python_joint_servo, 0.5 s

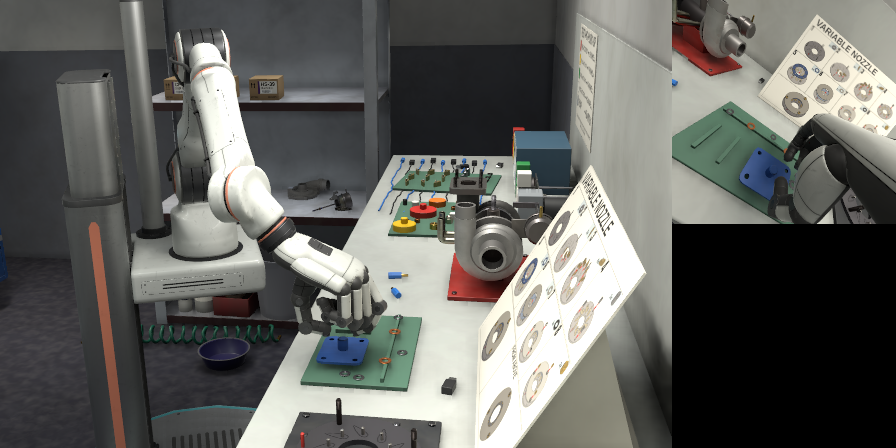R joints 85 31 91 34 59 -110, 256 -618 869, 6 -2 -100, 93 -37 7, 16, tips 24 40 155, 24 93 156, 9 62 105, -14 57 94, -30 55 84. Torso joints 427. Base. Camera 28 -1835 1450, 17 94 -30, 98 -19 -3
arm.servo_j([1.487, 0.533, 1.587, 0.597, 1.023, -1.914])
arm.gripper.move(0.016)
arm.move_thumb(0.024, 0.040, 0.155)
arm.move_index(0.024, 0.093, 0.156)
arm.move_middle(0.009, 0.062, 0.105)
arm.move_ring(-0.014, 0.057, 0.094)
arm.move_little(-0.030, 0.055, 0.084)
torso.move(0.427)
base.move(0.000, 0.000, 0.000)

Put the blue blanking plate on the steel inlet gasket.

arm.servo_j([1.477, 0.537, 1.635, 0.647, 0.976, -1.948])
arm.move_index(0.025, 0.093, 0.156)
arm.move_middle(0.009, 0.062, 0.106)
arm.move_ring(-0.014, 0.058, 0.093)
